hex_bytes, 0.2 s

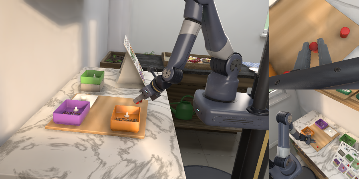R 41 417 1064, -60 70 39, 55 0 84, 17. Base. Camera 466, 2 33 95, 100 -7 0

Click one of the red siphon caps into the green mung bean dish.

9C08687F37B07FF849FFD800800800
